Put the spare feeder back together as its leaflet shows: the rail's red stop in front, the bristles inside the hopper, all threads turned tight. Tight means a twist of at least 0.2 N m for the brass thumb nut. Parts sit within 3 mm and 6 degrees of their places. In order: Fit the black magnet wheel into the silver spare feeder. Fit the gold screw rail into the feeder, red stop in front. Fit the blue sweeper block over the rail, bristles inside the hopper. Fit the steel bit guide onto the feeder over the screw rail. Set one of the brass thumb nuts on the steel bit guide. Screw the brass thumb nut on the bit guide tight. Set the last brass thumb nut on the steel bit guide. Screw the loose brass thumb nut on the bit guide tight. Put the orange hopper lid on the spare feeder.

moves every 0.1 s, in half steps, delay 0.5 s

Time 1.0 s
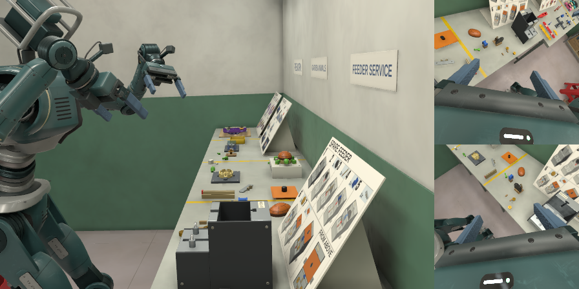C510 R447527498545567559583493445110e374542443 L458519609537566434424481438110e405532691

hold
B501499499
B502495498
B505490495
B508485493
B510481490
B512476488
B514472486
B516469485
B518466483
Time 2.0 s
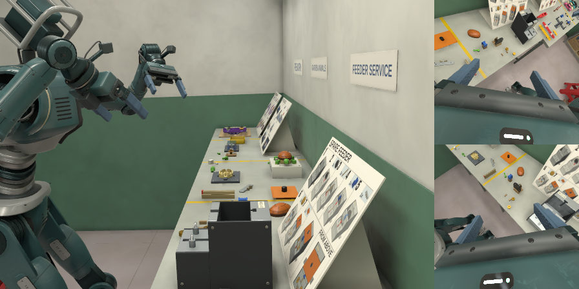C510 R447527495545567558583493444110e375542439 L460519606536566434423481439110e409532687

B519463482
B520461481
B520461480
B520461480
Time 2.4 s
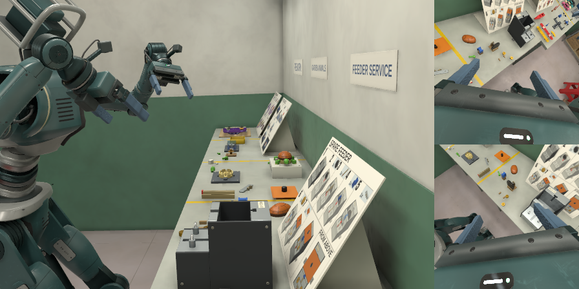C510 R451527482547568556581493441110e376542428 L467519592534566433421481442110e420532674

B520461480
B519461481
B518463481
B517466483
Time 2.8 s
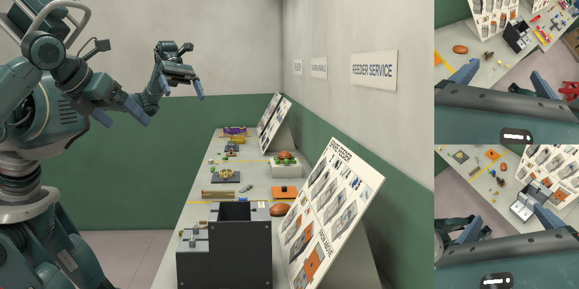C510 R455527462550567554577493437110e377542412 L478519571530566431418481446110e435532655

B517468484
B515471486
B513475487
B511479489
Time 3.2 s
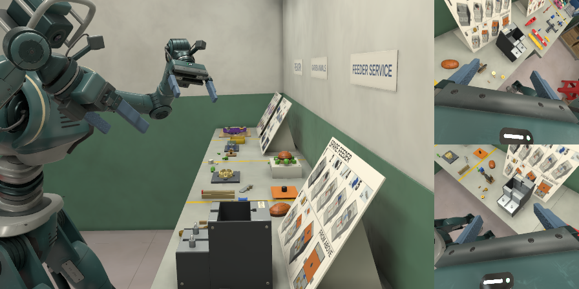C510 R458527440553567551574493433110e378542396 L487520548526566430415481451110e448532635

B508484492
B506489495
B503494497
hold
